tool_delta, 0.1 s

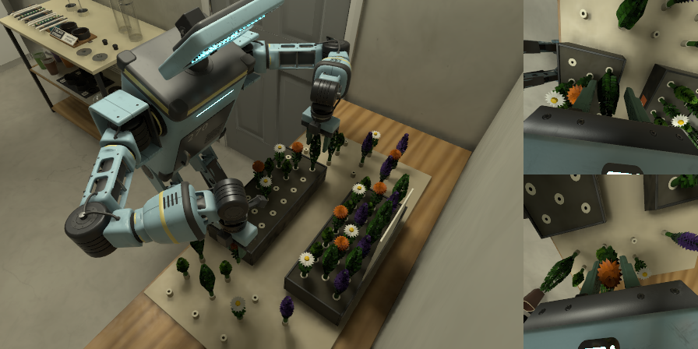R -74 814 469, -1 100 0, 80 1 -60, 32. L 178 811 856, 0 100 0, 79 0 -61, 51. Base. Camera 1014, -1 75 67, 100 1 0

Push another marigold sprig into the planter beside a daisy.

R550476500500501500497 L529505475 B500500500
